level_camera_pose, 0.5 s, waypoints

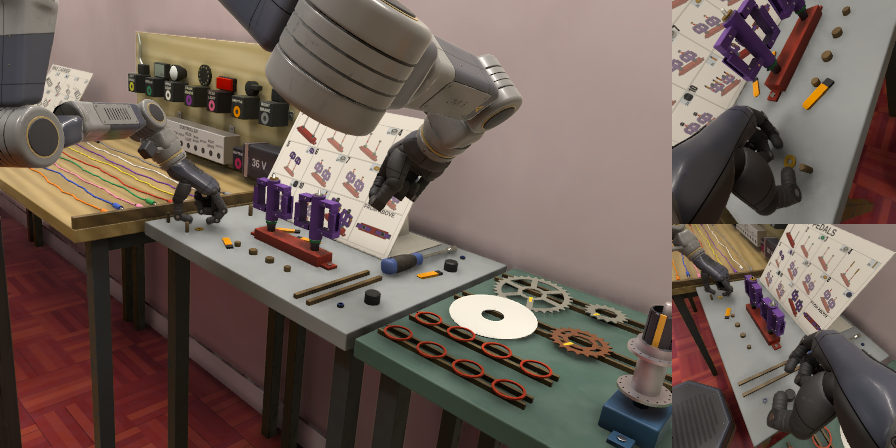R 69 212 776, -47 88 2, 5 0 100, 14, tips 17 26 106, 17 67 108, 6 43 74, -10 40 66, -21 39 59. L -254 380 1115, 0 100 0, -99 0 -10, 14, tips 18 -27 107, 17 -68 107, 6 -43 74, -10 -40 66, -21 -39 59. Base. Camera 390, 3 30 95, 100 -9 0
R517553444453588502505500600014t500500500i500500500m500500500r500500500l500500500 L437595529500600500401500490014t500500500i500500500m500500500r500500500l500500500 B500500500

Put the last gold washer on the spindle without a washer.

Rr500500499 L436599529500600500401500490006t500495499i501507500
